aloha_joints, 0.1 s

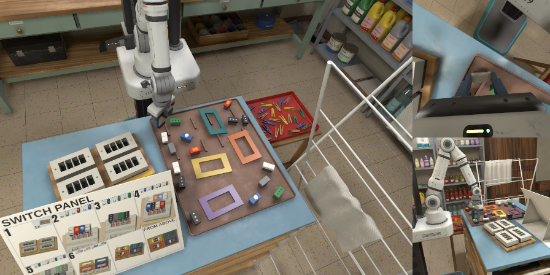R joints 5 17 143 -7 26 146, 353 -36 892, -10 -5 -99, -58 81 2, 44. Torso joints 505. Base. Camera 1052 -190 1779, -51 28 -81, 35 93 10
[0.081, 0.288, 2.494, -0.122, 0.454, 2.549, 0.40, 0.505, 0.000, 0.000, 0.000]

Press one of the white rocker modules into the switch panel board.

[0.081, 0.288, 2.494, -0.121, 0.454, 2.549, 0.32, 0.505, 0.000, 0.000, 0.000]
